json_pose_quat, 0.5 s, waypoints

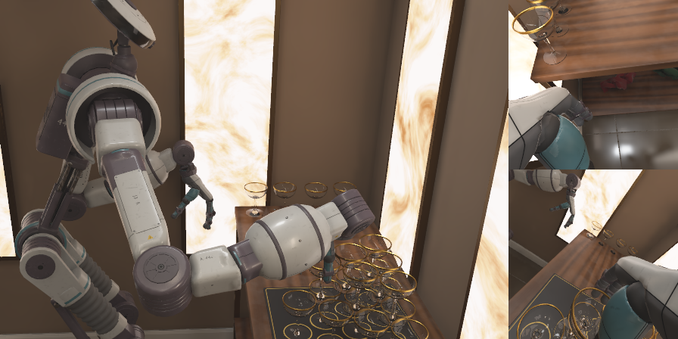R 546 -497 941, 2 5 -100, 25 97 5, 77, tips 22 11 154, 29 109 155, 6 108 154. L 365 210 747, -42 -26 -87, -89 -8 46, 119, tips 21 14 152, 30 -130 154, 6 -130 154. Base. Camera -86 -1654 1732, 32 87 -38, 94 -33 4
{"right": {"position": [0.546, -0.497, 0.941], "rotation": [0.007, 0.129, 0.991, 0.025], "gripper": 0.077, "thumb": [0.022, 0.011, 0.154], "index": [0.029, 0.109, 0.155], "middle": [0.006, 0.108, 0.154]}, "left": {"position": [0.365, 0.210, 0.747], "rotation": [0.246, 0.731, -0.632, -0.077], "gripper": 0.119, "thumb": [0.021, 0.014, 0.152], "index": [0.030, -0.130, 0.154], "middle": [0.006, -0.130, 0.154]}, "base": [0.000, 0.000, 0.000]}

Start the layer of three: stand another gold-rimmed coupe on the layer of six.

{"right": {"position": [0.546, -0.497, 0.963], "gripper": 0.116, "thumb": [0.022, -0.010, 0.153], "index": [0.030, 0.129, 0.154], "middle": [0.005, 0.128, 0.154]}, "left": {"position": [0.365, 0.209, 0.747]}}
